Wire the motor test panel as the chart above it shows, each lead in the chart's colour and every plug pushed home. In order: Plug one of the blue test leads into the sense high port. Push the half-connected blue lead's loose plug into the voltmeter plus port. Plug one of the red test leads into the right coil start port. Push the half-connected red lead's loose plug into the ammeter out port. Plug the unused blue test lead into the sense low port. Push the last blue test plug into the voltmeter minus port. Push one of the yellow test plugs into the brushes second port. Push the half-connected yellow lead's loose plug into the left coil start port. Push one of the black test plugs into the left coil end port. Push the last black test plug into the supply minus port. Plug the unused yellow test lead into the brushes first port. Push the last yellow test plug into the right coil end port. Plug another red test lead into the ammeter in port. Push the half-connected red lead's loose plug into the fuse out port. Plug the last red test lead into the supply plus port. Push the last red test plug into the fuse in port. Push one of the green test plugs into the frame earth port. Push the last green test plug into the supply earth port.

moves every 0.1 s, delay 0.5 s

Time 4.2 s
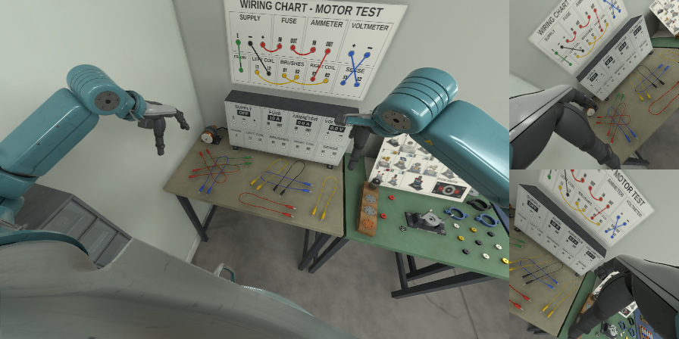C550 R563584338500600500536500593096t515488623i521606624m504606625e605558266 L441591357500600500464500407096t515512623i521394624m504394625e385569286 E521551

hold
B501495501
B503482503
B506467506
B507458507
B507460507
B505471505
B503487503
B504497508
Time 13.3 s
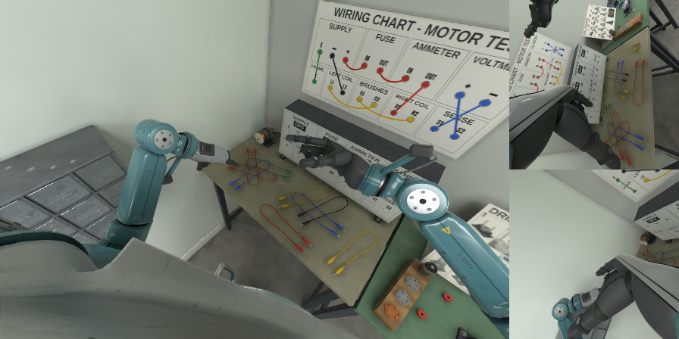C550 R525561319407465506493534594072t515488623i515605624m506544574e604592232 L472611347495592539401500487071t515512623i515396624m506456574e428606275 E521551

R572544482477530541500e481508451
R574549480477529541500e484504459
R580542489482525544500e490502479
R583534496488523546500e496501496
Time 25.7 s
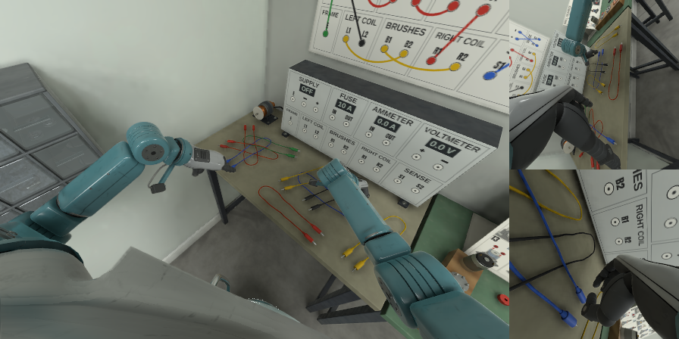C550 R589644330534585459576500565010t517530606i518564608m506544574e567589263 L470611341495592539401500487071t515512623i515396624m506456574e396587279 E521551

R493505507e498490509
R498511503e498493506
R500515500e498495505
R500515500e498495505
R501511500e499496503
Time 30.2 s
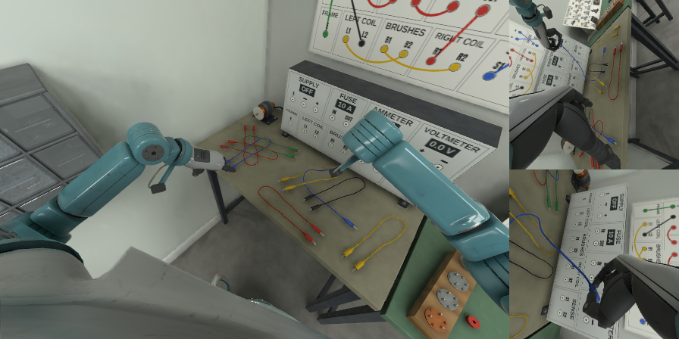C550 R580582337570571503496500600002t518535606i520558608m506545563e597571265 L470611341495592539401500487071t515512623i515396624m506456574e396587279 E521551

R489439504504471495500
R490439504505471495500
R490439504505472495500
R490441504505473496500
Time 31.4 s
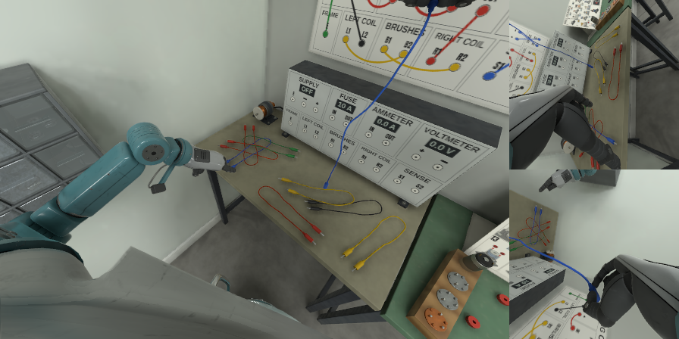C550 R566511344533550580407500538002t518535606i520558608m506545563e608537267 L470611341495592539401500487071t515512623i515396624m506456574e396587279 E521551

hold
R500501500t500505498
hold
hold
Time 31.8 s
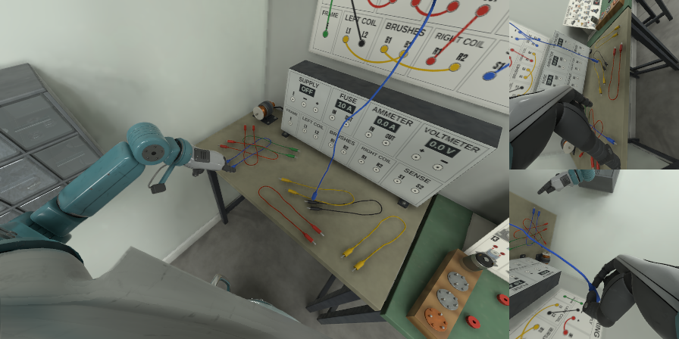C550 R566509344531549581407500536002t519534606i518558608m506545563e607537267 L470611341495592539401500487071t515512623i515396624m506456574e396587279 E521551

hold
hold
hold
hold
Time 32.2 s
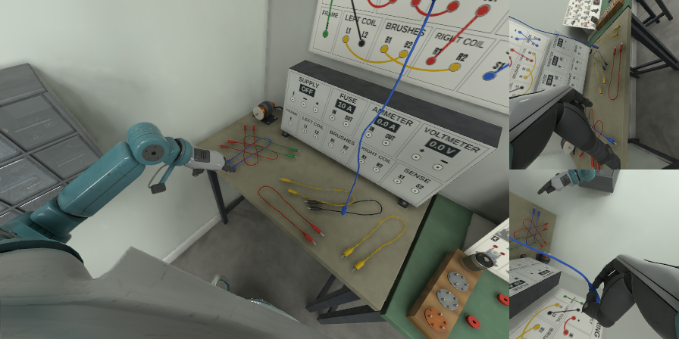C550 R566510344531549581407500536002t518534606i518558608m506545563e607537267 L470611341495592539401500487071t515512623i515396624m506456574e396587279 E521551

hold
hold
hold
hold
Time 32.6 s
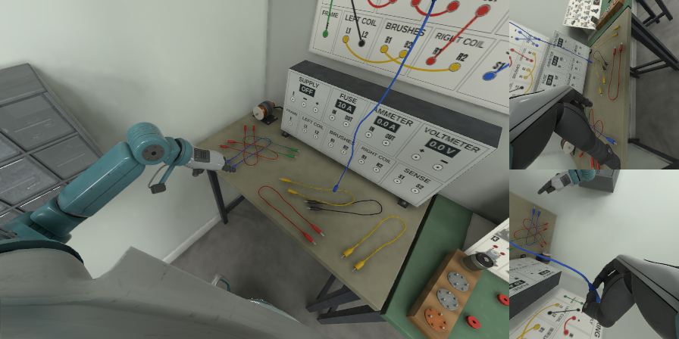C550 R566510344531549581407500536002t518534607i518558608m506545563e607537267 L470611341495592539401500487071t515512623i515396624m506456574e396587279 E521551

hold
hold
hold
hold
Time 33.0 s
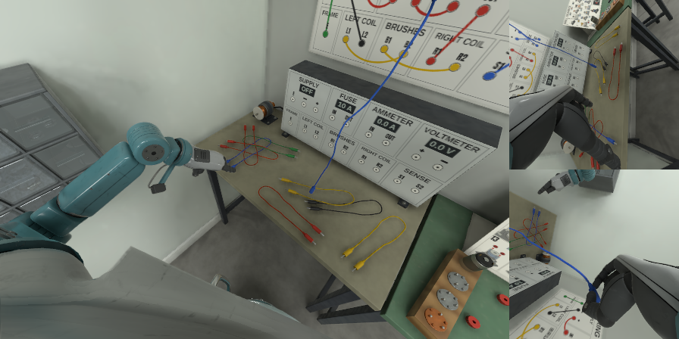C550 R566510344531549581407500536002t518534607i518558608m506545563e608537267 L470611341495592539401500487071t515512623i515396624m506456574e396587279 E521551

hold
hold
hold
hold
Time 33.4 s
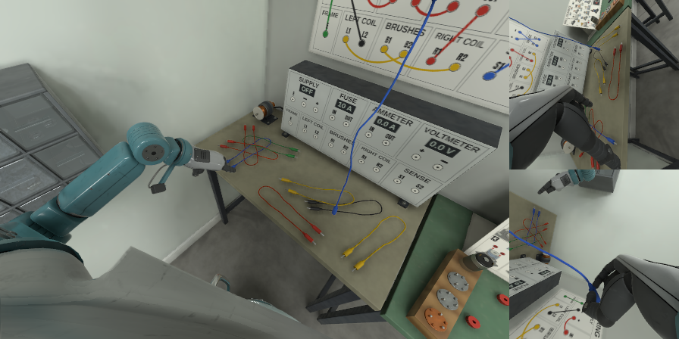C550 R566510344531549581407500536002t518534607i518558608m506545563e608537267 L470611341495592539401500487071t515512623i515396624m506456574e396587279 E521551

hold
hold
hold
hold
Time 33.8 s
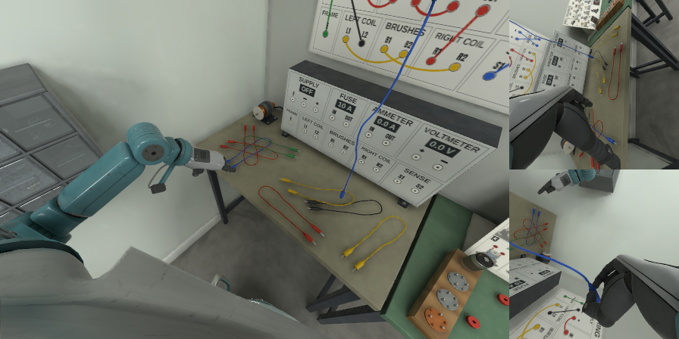C550 R566510344531549581407500536002t518534607i518558608m506545563e607537267 L470611341495592539401500487071t515512623i515396624m506456574e396587279 E521551

hold
hold
hold
hold
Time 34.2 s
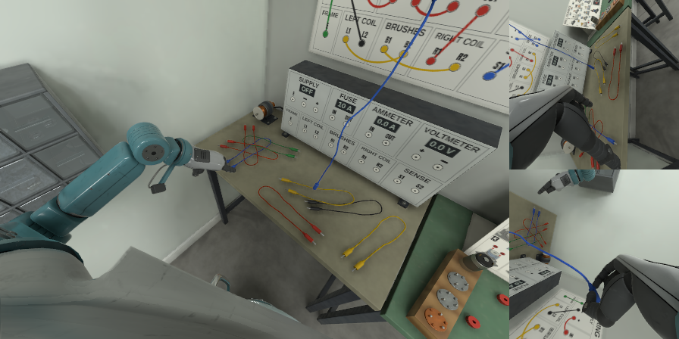C550 R566510344531549581407500536002t518534607i518558608m506545563e607537267 L470611341495592539401500487071t515512623i515396624m506456574e396587279 E521551

hold
hold
hold
hold
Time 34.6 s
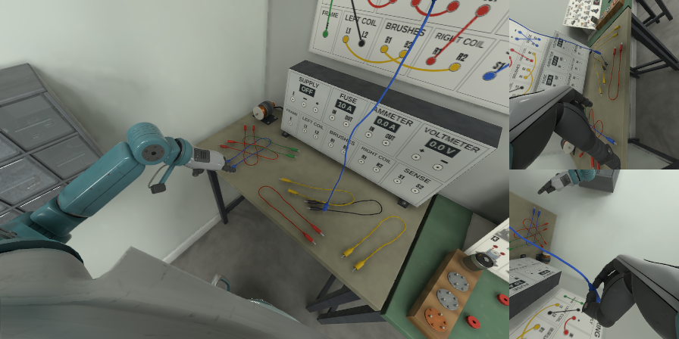C550 R566510344531549581407500536002t518534606i518558608m506545563e607537267 L470611341495592539401500487071t515512623i515396624m506456574e396587279 E521551

R501500499501496499500
R501500496503492499500
R502500493505486499500 L500500500
R502501491507481499500
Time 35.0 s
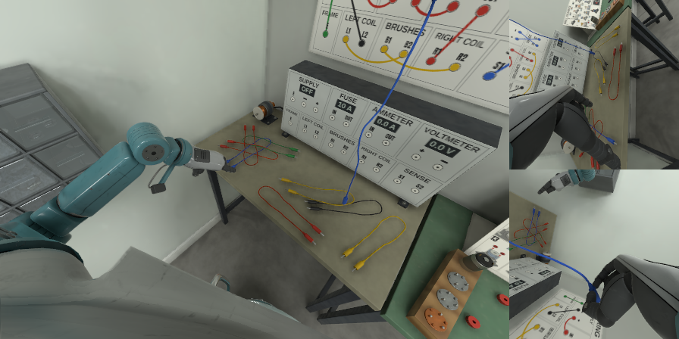C550 R566510344531549581407500536002t518534607i518558608m506545563e607537267 L470611341495592539401500487071t515512623i515396624m506456574e396587279 E521551

R502501490508477499500
R502500489509476499500
R502499489510476500500
R502500489510476501500
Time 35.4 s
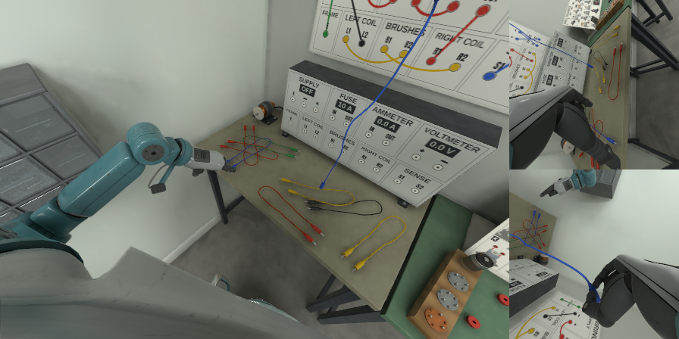C550 R566510343522546586403500525002t518534607i518558608m506545563e610540265 L470611341495592539401500487071t515512623i515396624m506456574e396587279 E521551

R502500489509475502500
R502502489509476502500
R503508489508479503500
R504516488506484503500
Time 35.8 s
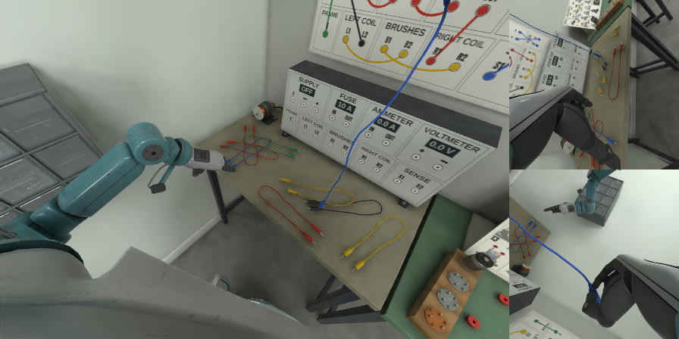C550 R565509339491534594400500491002t518534607i518558608m506545563e612547261 L470611341495592539401500487071t515512623i515396624m506456574e396587279 E521551

R507526486503490501500
R510534482501495500500
R514535476
R516532471
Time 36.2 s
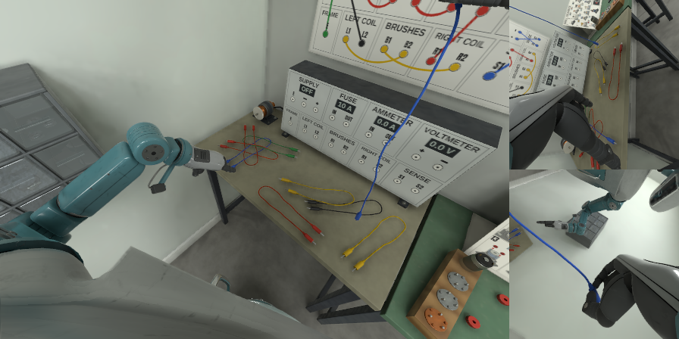C550 R565510334459520589409500458002t518534607i518558608m506545563e610553261 L470611341495592539401500487071t515512623i515396624m506456574e396587279 E521551

R519528467t499506497i501494497
R520525465t499508496i501493496
R521522464t500509496i502492496
R520519465t501510495i502491495
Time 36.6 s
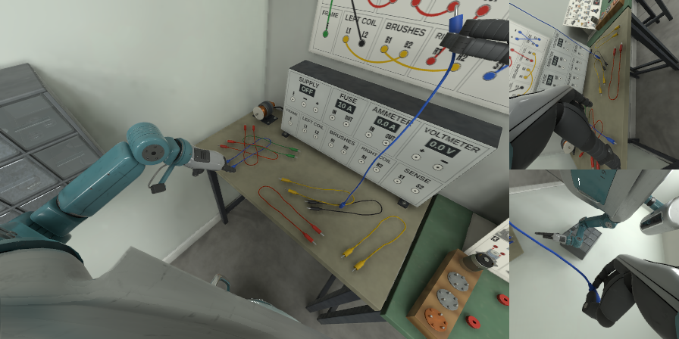C550 R569523326450517585414500449002t518534607i518558608m506545563e612565254 L470611341495592539401500487071t515512623i515396624m506456574e396587279 E521551

R516513473t501511495i502490495
R511508482i501489494
R505504492t501509496i501491495
Rt501506497i502494496
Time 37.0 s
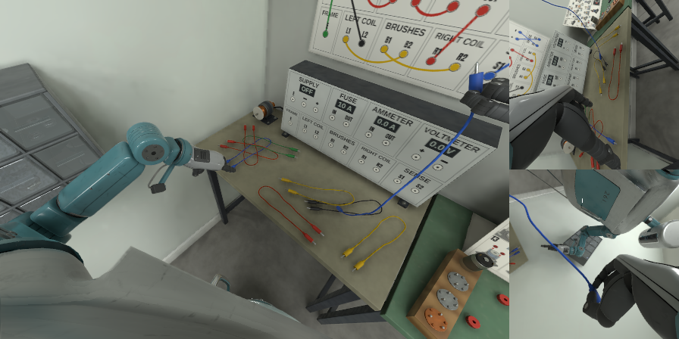C550 R577534311450517585414500450002t517534606i519558608m506545563e616575238 L470611341495592539401500487071t515512623i515396624m506456574e396587279 E521551

Rt500505498i501495497
hold
hold
Rt501505498
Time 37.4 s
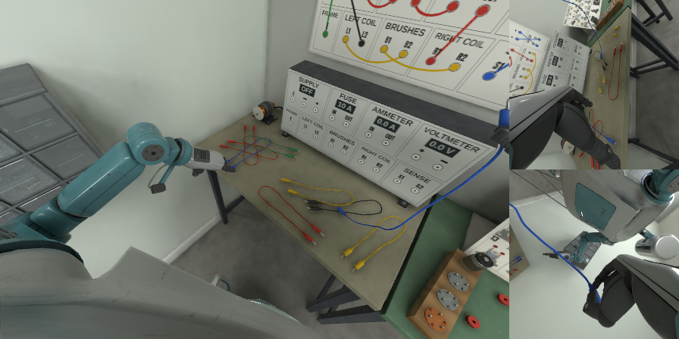C550 R582538302450517585414500449002t517535607i518558608m506545563e617578230 L470611341495592539401500487071t515512623i515396624m506456574e396587279 E521551

hold
R500499500
hold
hold
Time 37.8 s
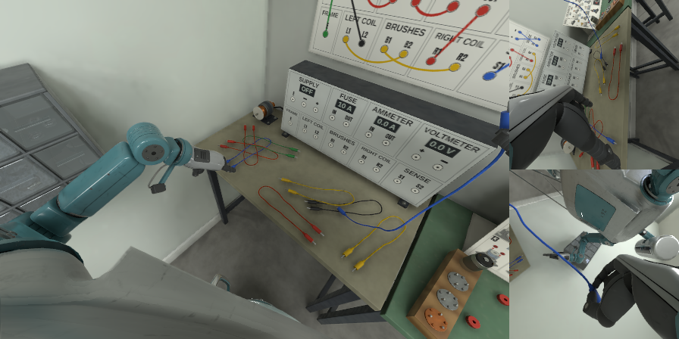C550 R582538303450518585414500449002t517535607i518558608m506545563e617578230 L470611341495592539401500487071t515512623i515396624m506456574e396587279 E521551

hold
R503501494
R505502487
R508510479498504499500
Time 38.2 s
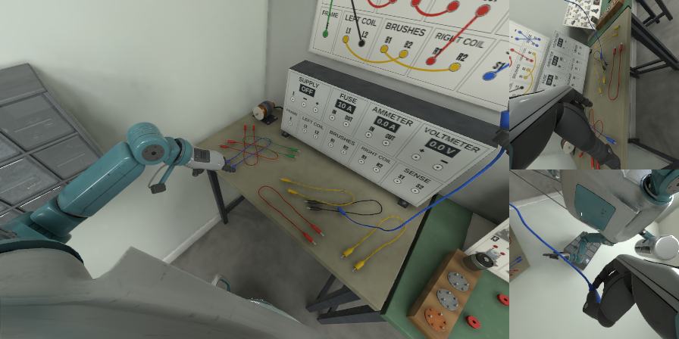C550 R582538303450518585414500449002t518535607i518558608m506545563e617578230 L470611341495592539401500487071t515512623i515396624m506456574e396587279 E521551

R511521476496509498500
R512537478492516496500t500505497i501494497
R512550483488522495500t500507497i501493496
R512557488485525496500t501508496i502492495
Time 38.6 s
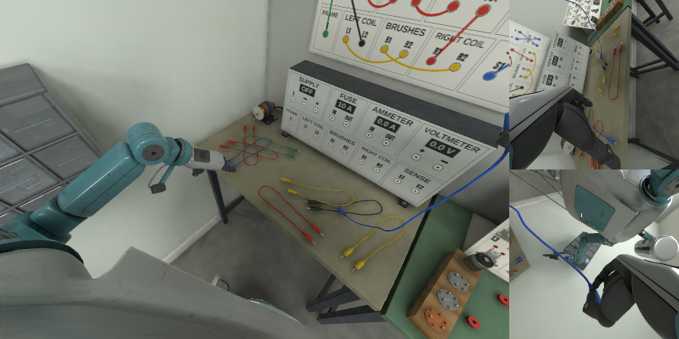C550 R583538300450518585414500449002t518535607i518558608m506545563e617578228 L470611341495592539401500487071t515512623i515396624m506456574e396587279 E521551

R513559493484526497500t501509496i502491495
R516558503484525499500t501510495i502490494
R518555513484523500500t501511495i502489494
R520552524485522501500
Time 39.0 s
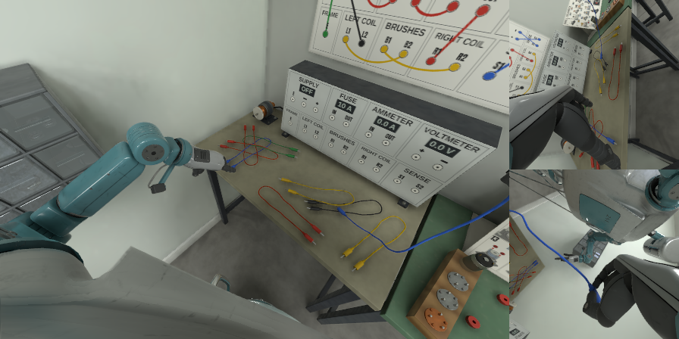C550 R589553291471529591405500470002t517535606i518558608m506545563e614585209 L470611341495592539401500487071t515512623i515396624m506456574e396587279 E521551

R521550532485521502500t501511494
R522549535485520503500
R522549536485520504500
R522550536486520505500
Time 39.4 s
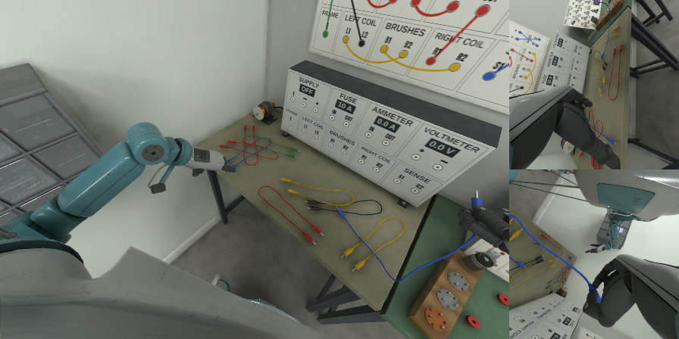C550 R597578292505550586400499506002t518535607i519558608m506545563e607591195 L470611341495592539401500487071t515512623i515396624m506456574e396587279 E521551

R522550535486520506500
R521550534487519507500e488509539
R520550534489518508500e486508541
R519546532491516507500e489504539
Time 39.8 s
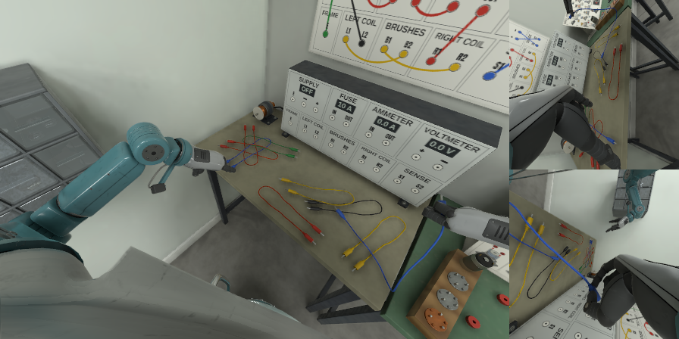C550 R607600305526568569407500535001t517535606i520558609m506545563e607592202 L470611341495592539401500487071t515512623i515396624m506456574e396587279 E521551

R520539529493512505500t502510495e492499537
R520526526496507503500
R519513523498504502500
R515505518
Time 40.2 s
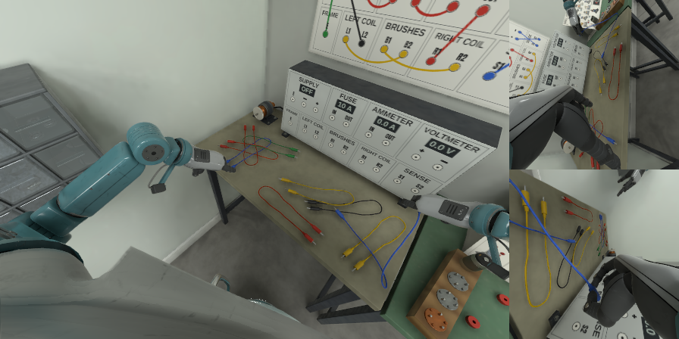C550 R617622319534582546420500560001t517536606i520558609m506545563e602596218 L470611341495592539401500487071t515512623i515396624m506456574e396587279 E521551

R510501511
R505500505t503508496i500490493
R502499502t502505498i499493495
Rt502504498i499494496
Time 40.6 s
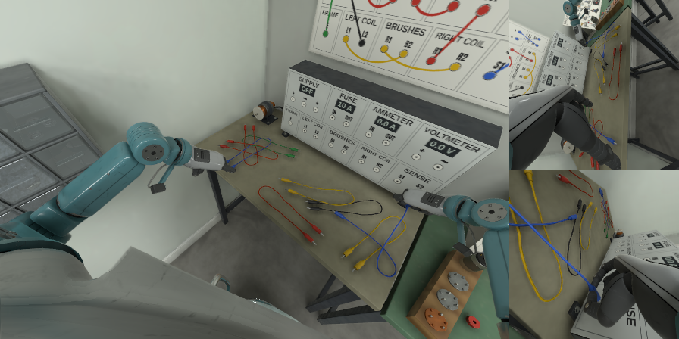C550 R625635329534587536428500570001t517536606i520558609m506545563e601594232 L470611341495592539401500487071t515512623i515396624m506456574e396587279 E521551

Ri500495497
hold
hold
hold
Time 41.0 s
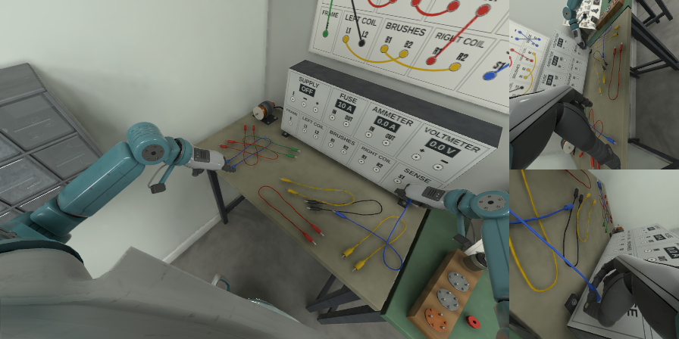C550 R628635332535587535428500570002t518535607i519557608m506545563e601592236 L470611341495592539401500487071t515512623i515396624m506456574e396587279 E521551

R500500501499498501500
R502499502496495503500
R503499503494493505500
R503499503494493505500
R502499503496495504500
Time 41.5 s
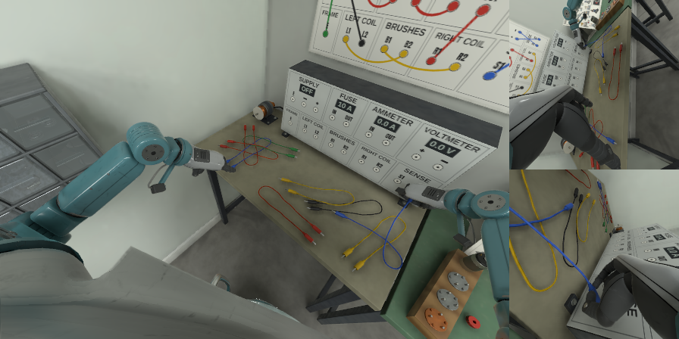C550 R628635332535587536428500570002t519534607i518557608m506545563e601592236 L470611341495592539401500487071t515512623i515396624m506456574e396587279 E521551

R503499503
R503499504
R504499505
R503500504
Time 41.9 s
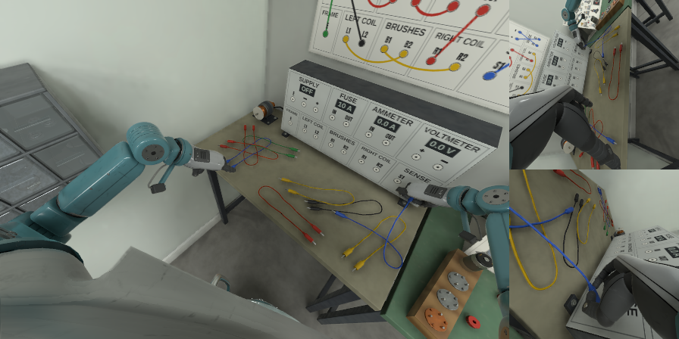C550 R629635333528590533423500564002t519534607i518557608m506545563e603586243 L470611341495592539401500487071t515512623i515396624m506456574e396587279 E521551

hold
R502500501t499506497i501495497
Rt499507497i501494497
Rt499509496i502493496
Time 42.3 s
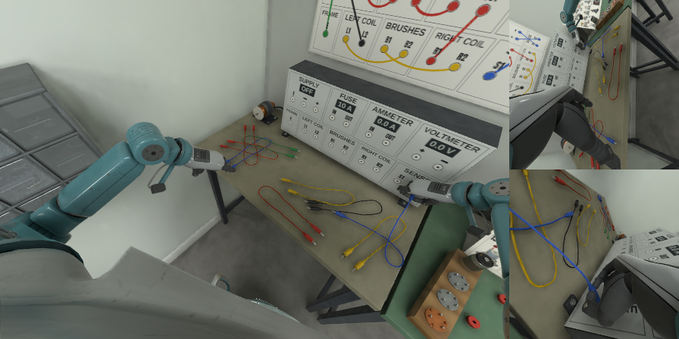C550 R630635334524592531421500562002t519534607i518557608m506545563e604583247 L470611341495592539401500487071t515512623i515396624m506456574e396587279 E521551

R503500501t500515492i503487492m500500501
R505500503500498500500t501523486i504480486
R506499505500497499500t501526482i505477483
R507499506500497499500
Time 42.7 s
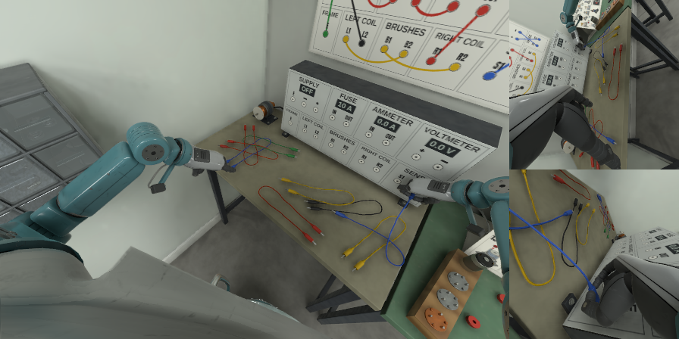C550 R630635335524592531421500562002t520534607i518557607m506545563e604582248 L470611341495592539401500487071t515512623i515396624m506456574e396587279 E521551

R507500505500498500500t501526481m500500499
R508498505501498500500i505476482
R509497506501497499500t500524482
R510497507501497499500
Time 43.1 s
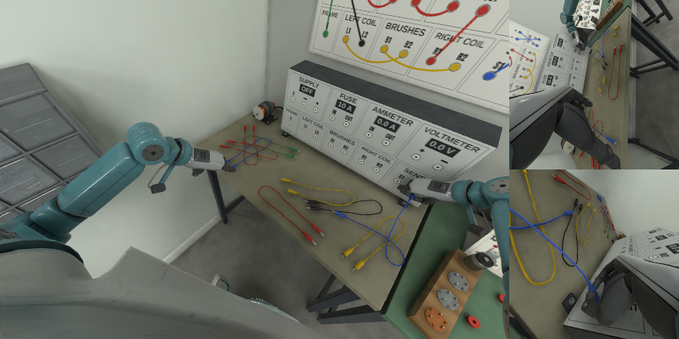C550 R631635336524592532420500560001t521535607i519557607m506545564e604580250 L470611341495592539401500487071t515512623i515396624m506456574e396587279 E521551

R511497507
R510497506501499499500
Re501471519
hold
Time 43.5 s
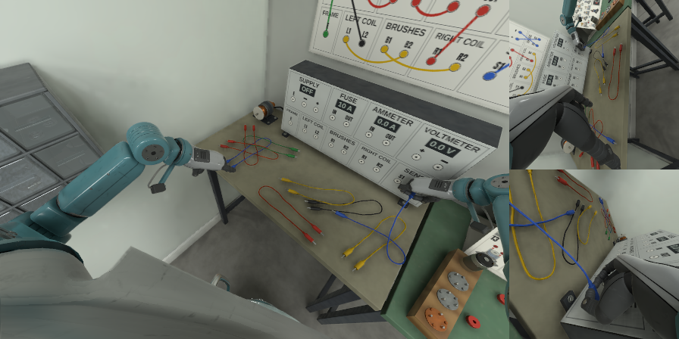C550 R632635337522592532418500557000t523537606i519558607m506545563e605575255 L470611341495592539401500487071t515512623i515396624m506456574e397587280 E521551

hold
hold
hold
R501502501500500500500
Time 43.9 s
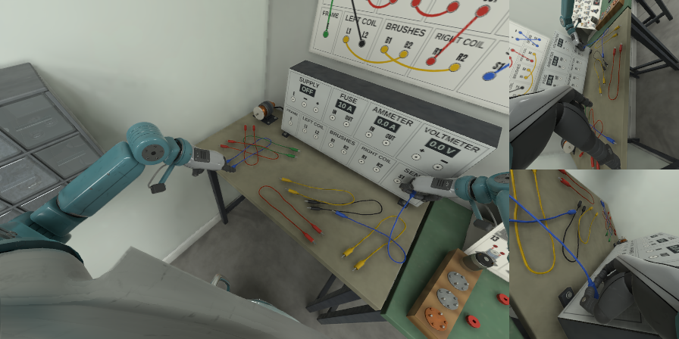C550 R634635338521592533415500553000t525538605i519558608m506545563e605566262 L470611341495592539401500487071t515512623i515396624m506456574e397587280 E521551

hold
hold
hold
R501501501500500500500
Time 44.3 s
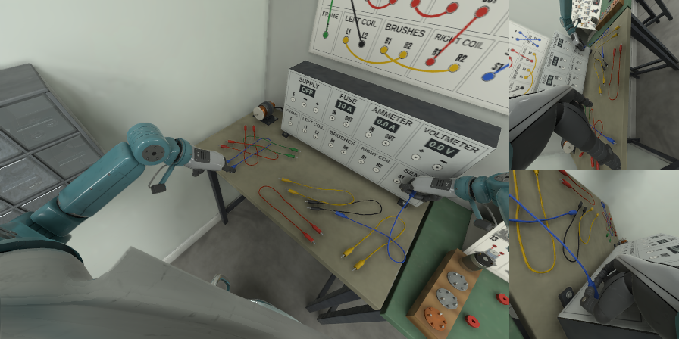C550 R634635338521592533415500553000t525538605i519558608m506545563e605565263 L470611342495592539401500487071t515512623i515396624m506456574e397587280 E521551

hold
hold
hold
R500501501500500500500
hold
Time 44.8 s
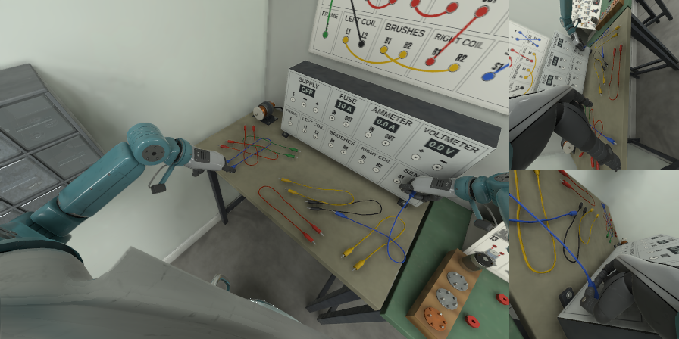C550 R633636338520592533415500552000t525538605i519558608m506545563e604566262 L470611341495592539401500487071t515512623i515396624m506456574e397587279 E521551

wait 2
R503498503500502499500t498519487i504480486 L502503500500495500500t500498501i500503501
R506497504501503499500t499508496i502491496 L506507499501489500500t500493501i500509501
R506496504t500499500i500499500 L511512497502480501500t500488501i500513500
R505496504501502499500i499501500 L515517496503473502500t500487501i500509500
Rt498498500i499501500 L517519496503468502500i500504497
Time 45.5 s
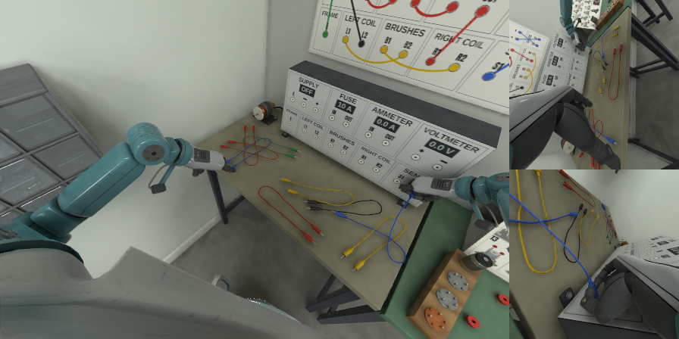C550 R633636338520592534414499551000t524538605i519558608m506545563e604566262 L470611341495592539401500487071t515512623i515396624m506456574e396587279 E521551

R501499500t499498500i500502500 L517519496503466502500i500506489
R499497497t499495500i500505500m500500501 L516518496504466502500t500499497i501511482
R497496494t496493500i499506499m500499505 L515516496503469503500t500495493i501510485
R493495490501500499500t495495501m500498507 L511511496502478503500t500490485i501509492
